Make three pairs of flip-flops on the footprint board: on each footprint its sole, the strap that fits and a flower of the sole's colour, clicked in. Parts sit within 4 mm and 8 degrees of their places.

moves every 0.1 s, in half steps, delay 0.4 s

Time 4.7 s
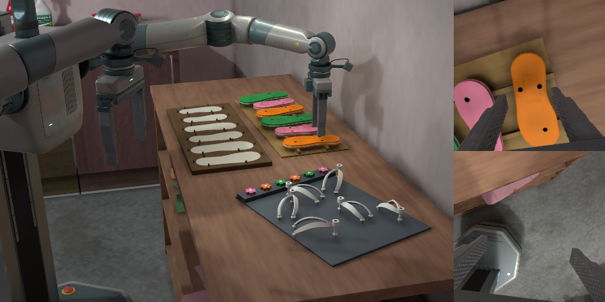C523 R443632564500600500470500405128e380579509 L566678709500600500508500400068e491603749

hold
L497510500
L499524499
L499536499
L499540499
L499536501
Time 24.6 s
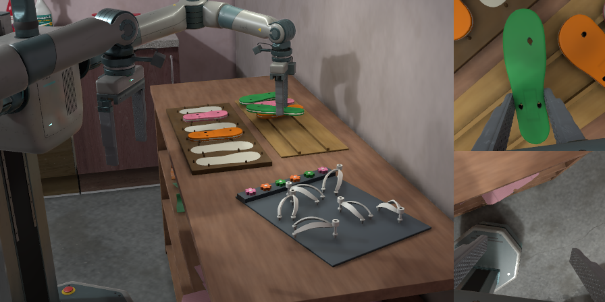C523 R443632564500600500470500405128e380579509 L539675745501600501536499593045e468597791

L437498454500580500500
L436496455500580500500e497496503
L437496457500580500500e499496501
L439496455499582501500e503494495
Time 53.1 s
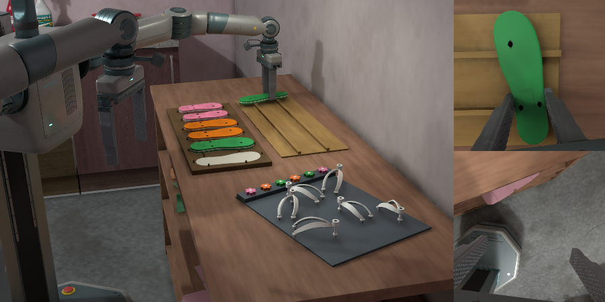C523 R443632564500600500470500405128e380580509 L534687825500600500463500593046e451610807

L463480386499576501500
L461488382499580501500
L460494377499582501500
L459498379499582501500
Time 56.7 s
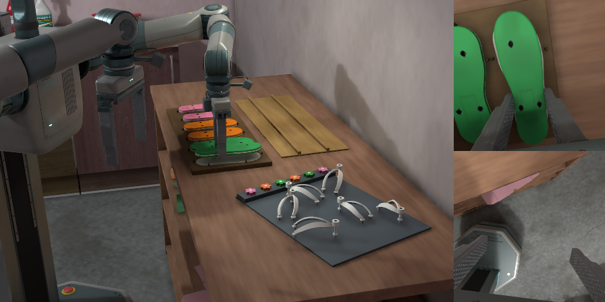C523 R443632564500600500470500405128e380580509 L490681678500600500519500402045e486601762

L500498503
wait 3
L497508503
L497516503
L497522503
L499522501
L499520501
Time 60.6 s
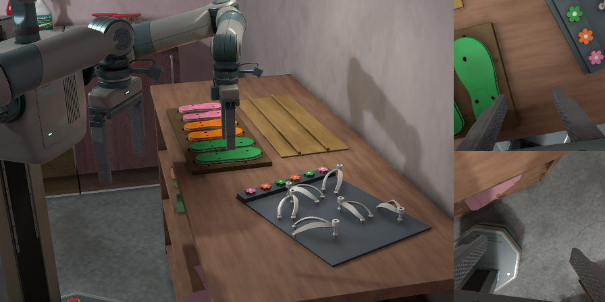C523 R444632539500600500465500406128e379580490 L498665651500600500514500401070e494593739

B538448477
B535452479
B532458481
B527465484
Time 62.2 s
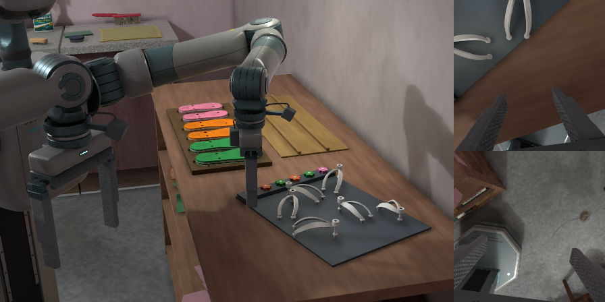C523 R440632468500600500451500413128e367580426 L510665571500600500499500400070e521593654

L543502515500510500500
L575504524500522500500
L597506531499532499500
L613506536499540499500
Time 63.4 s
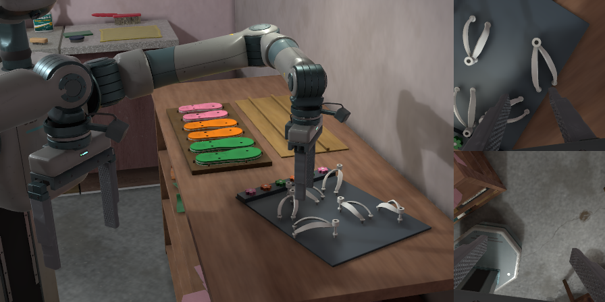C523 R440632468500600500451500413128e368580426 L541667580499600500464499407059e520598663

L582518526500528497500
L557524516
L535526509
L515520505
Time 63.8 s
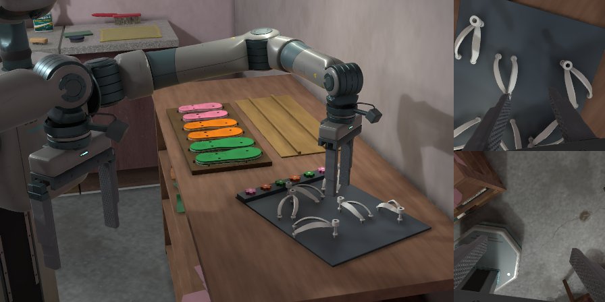C523 R440632467500600500451500413128e367580426 L564669587499600500439499420059e520601661

hold
hold
hold
L499514499
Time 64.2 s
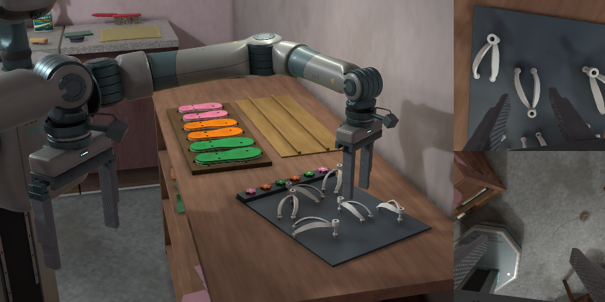C523 R440632468500600500451500413128e367580426 L573674590499600500432500427059e521603658

L500530497
L500546497
L500548497
L497544500
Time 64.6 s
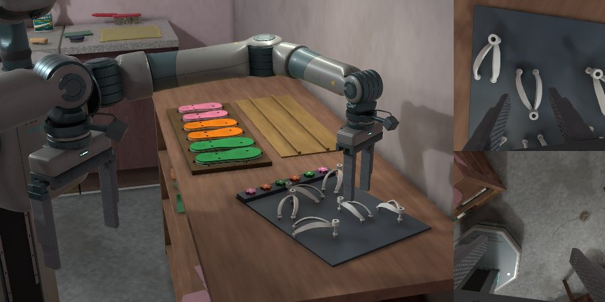C523 R440632468500600500451500413128e367580426 L574675591500600500432500427059e522604658

L497534500
L496522501
L499510501
hold
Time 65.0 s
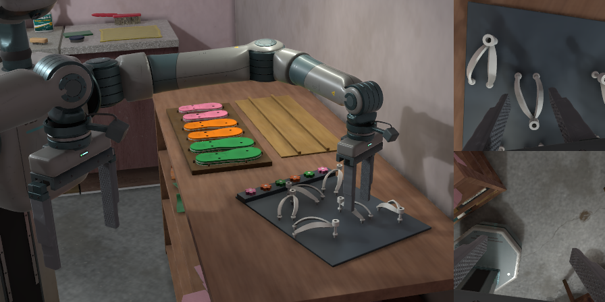C523 R440632467500600500451500413128e367580426 L574682590500600500432500427059e522607658

L499498501500502500460
L497498500500502500460
L497498500500500500460
L499498501499500499490
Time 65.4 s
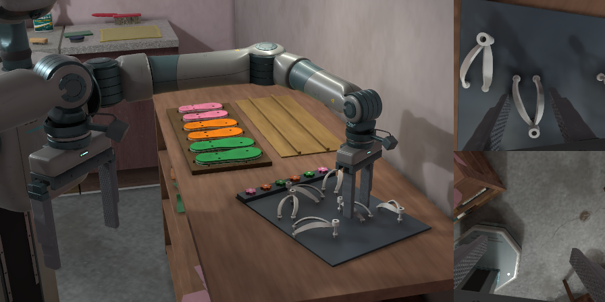C523 R440632468500600500451500413128e367580426 L574686590500600500432500427059e522609657

L499498501499500499490
L499498501500500500490
Le500492492
hold
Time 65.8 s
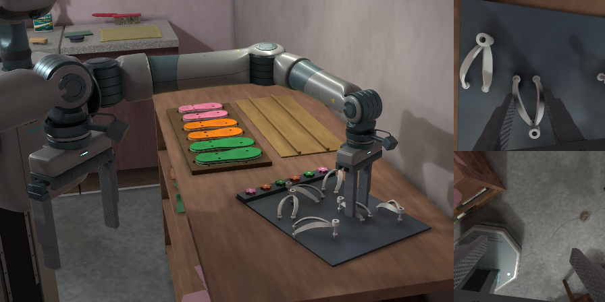C523 R440632468500600500451500413128e367580426 L574686590500600500432500427044e522610657

hold
hold
hold
hold
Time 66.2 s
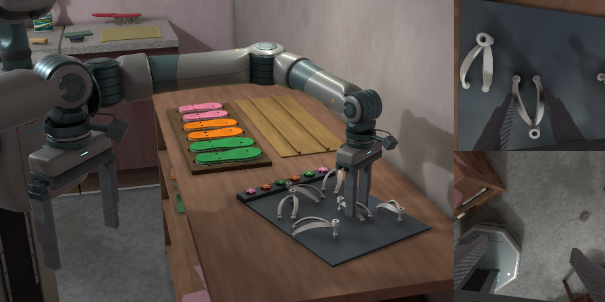C523 R440632468500600500451500413128e367580426 L574686590500600500432500427044e522609657

hold
L499474501
L497448503
L492420509500498500500
L486410523500492500500
L472416549500476500500
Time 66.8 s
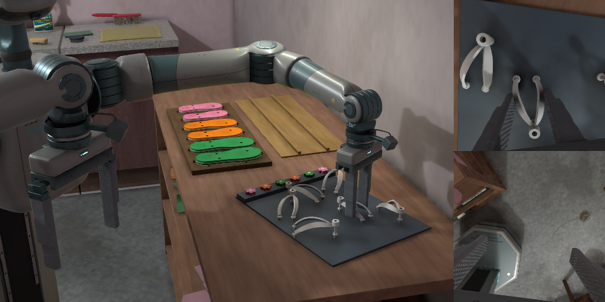C523 R440632468500600500451500413128e368580426 L574686590500600500432500427044e522608657

L459430577500458500500
L448454600500440500500
L441474611499428501500
L438488617500422503500
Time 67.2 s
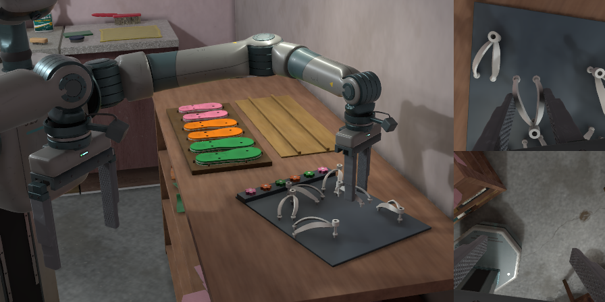C523 R440632467500600500451500413128e368580426 L573676591500600500433500426044e521604659

L435496617500420503500
L435498617500420503500e440506604
L435498617501420501500
L435498617501418501500
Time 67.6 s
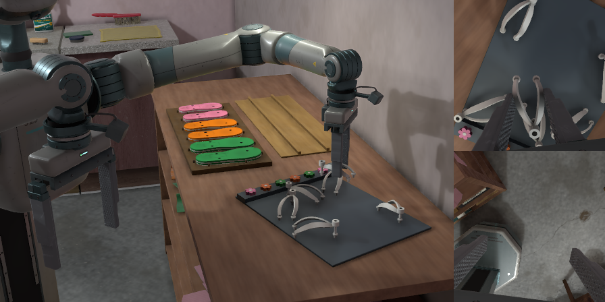C523 R440632468500600500451500413128e367580426 L564666608501600500463500407044e515601676

L435498617500418500500
L437500618499418501500
L438498617499420501500
L438498617500420503500
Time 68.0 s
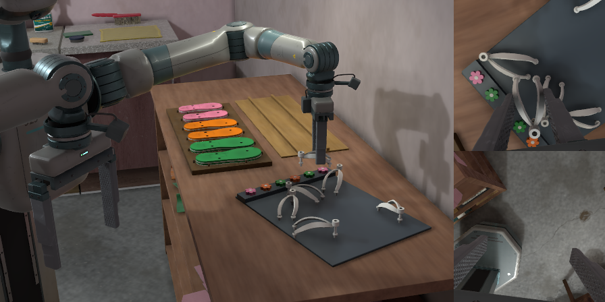C523 R440632468500600500451500413128e368580426 L554666628501600500509500400044e505602695

L437498615501420501500
L435498617501420501500
L435498617501420501500
L437498615500420500500
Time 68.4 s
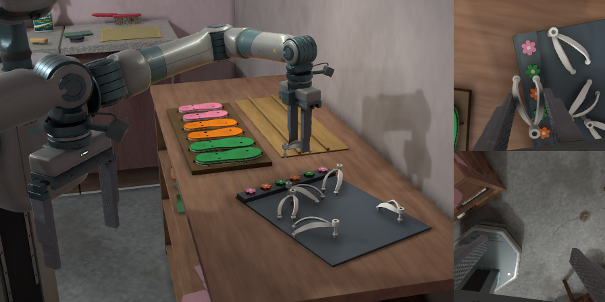C523 R440632468500600500451500413128e368580426 L543666648501600499554499416044e490607711

L437498615501420501500
L437498615501420501500e400538547
L435498617501420501500
L437500615500420500500e394522538
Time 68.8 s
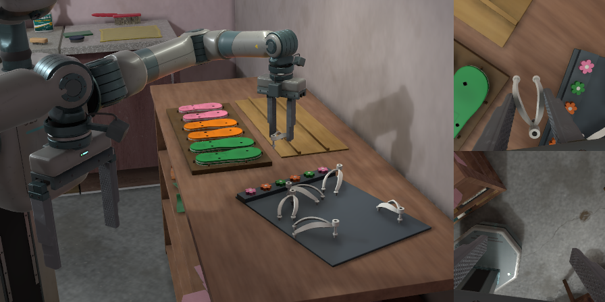C523 R440632468500600500451500413128e368580426 L533666667500600499586499450044e474612724

L437500615500420500500e393498534
L437498615501420501500e389470532
L437496615501420501500e388452528
L437496615503420500500e391454522
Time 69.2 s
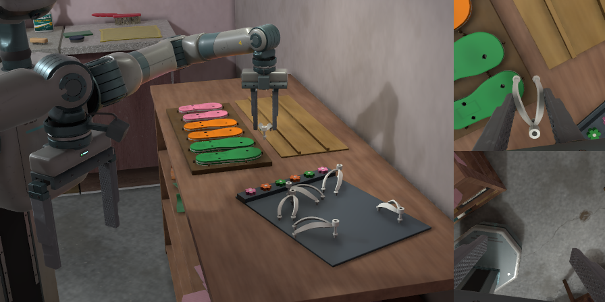C523 R440632468500600500451500413128e368580426 L522666687500600499600500495044e456619733

L437496615501420499500e396458513
L437496615501420499500e400464509
L435498617500420500500
L435498617500420500500
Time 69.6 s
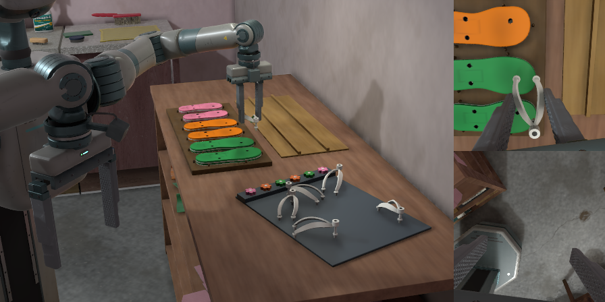C523 R440632468500600500451500413128e368579426 L512667706500600499591501541044e437616738

L435498617501420501500
L437498615503420500500e435494496
L437498615503420500500e441498497
L437498615501420499500e451502496
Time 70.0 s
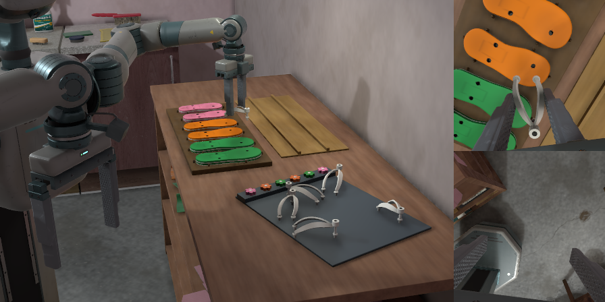C523 R440632468500600500451500413128e368580426 L501666726500600499563500578044e419610740

L437500615500420500500e452498494
L437510615500422500500e463498495
L438516611503426500500e466504495
L446530596503442500500
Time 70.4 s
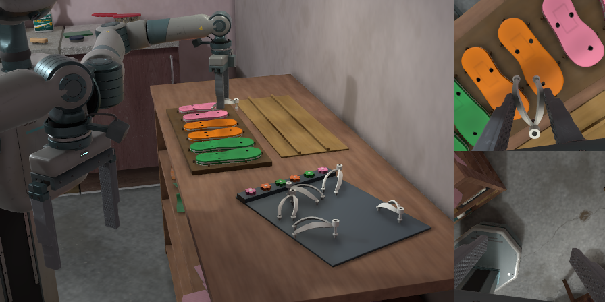C523 R440632468500600500451500413128e368580426 L491666746500600500520500598044e407608739

L457542576503462500500
L473550548501480501500
L484544525
L494530508
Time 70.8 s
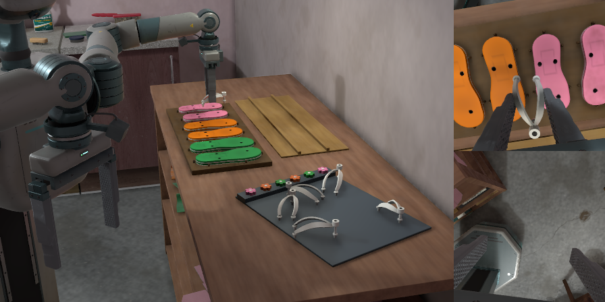C523 R440632468500600500451500413128e368580426 L480668765500600499475501597044e400608739

hold
L497502500
hold
hold
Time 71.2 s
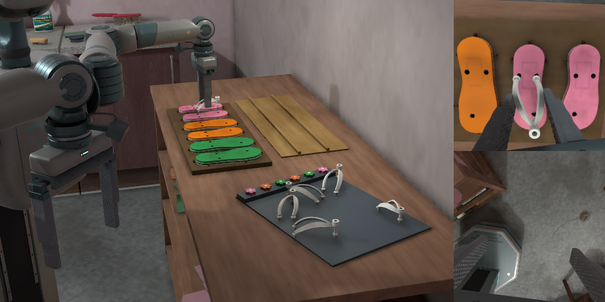C523 R440632468500600500451500413128e368579426 L476676773500600499463500593044e399611738

hold
hold
L496496498
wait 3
L497508500
L499518501
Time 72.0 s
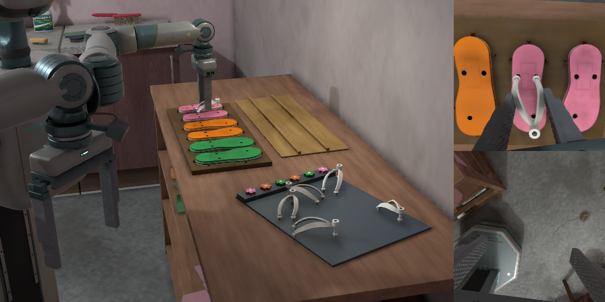C523 R441632468500600500451500413128e368579426 L476677773500600500463500593044e399611738

L499524501e496518498
L500522500
L499522499
L499522499
L497526500
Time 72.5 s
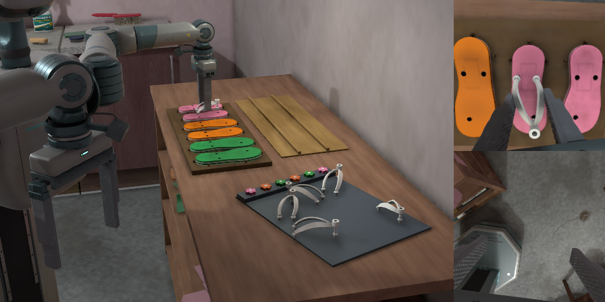C523 R440632468500600500451500413128e368579426 L476678773500600500463500593044e399612738

L497532500
L497534500
L497532500499500499500
hold
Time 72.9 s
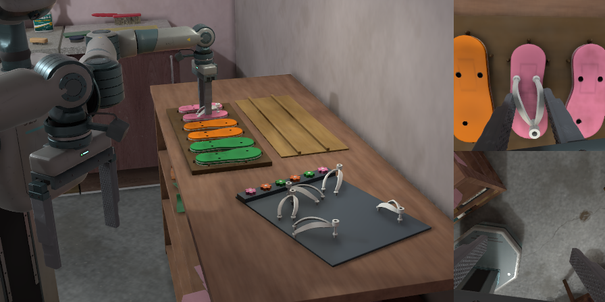C523 R440632468500600500451500413128e368580426 L476682773500600500463500593044e399614738

hold
hold
L497516500
L497504500497502500514
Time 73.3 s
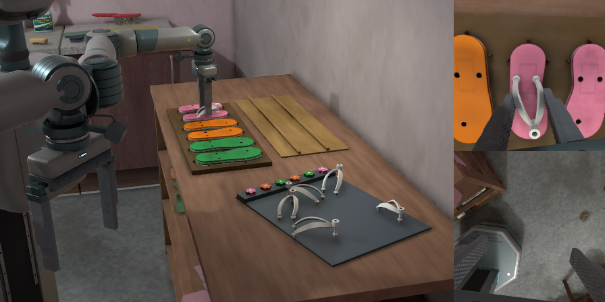C523 R440632467500600500451500413128e368580426 L476683773500600501462499593044e399614738

L499500499
hold
hold
hold
